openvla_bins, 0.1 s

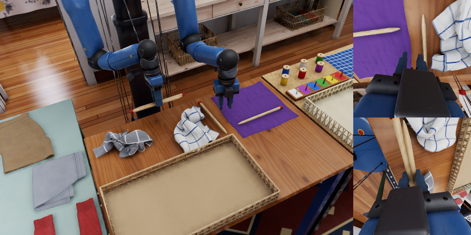R -77 -65 1158, 15 86 49, 37 42 -83, 23. L 203 -52 1173, 7 72 69, -99 12 -4, 27. Base. Camera 872, -7 -71 -70

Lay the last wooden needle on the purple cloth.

128 128 128 128 128 128 48 122 128 128 127 119 120 74 128 128 128
